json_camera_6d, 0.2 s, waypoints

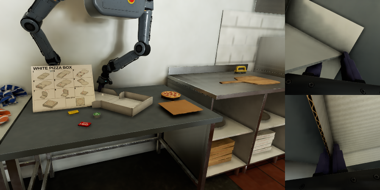R -370 -42 1511, -40 81 42, -48 20 -85, 9. L -655 24 1250, -10 99 -2, -60 -4 80, 40. Base. Camera 461, 2 -95 -31
{"right": {"position": [-0.370, -0.042, 1.511], "rotation": [0.778, 0.546, -0.311, -0.482, 0.203, -0.852], "gripper": 0.009}, "left": {"position": [-0.655, 0.024, 1.250], "rotation": [-0.794, -0.091, -0.601, -0.600, -0.041, 0.799], "gripper": 0.040}, "base": [0.000, 0.000, 0.000]}

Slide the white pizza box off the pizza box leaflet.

{"right": {"position": [-0.350, -0.037, 1.530], "rotation": [0.795, 0.520, -0.312, -0.496, 0.262, -0.827], "gripper": 0.000}, "left": {"position": [-0.674, 0.032, 1.228], "rotation": [-0.795, -0.164, -0.584, -0.588, -0.029, 0.809], "gripper": 0.040}, "base": [0.000, 0.000, 0.000]}
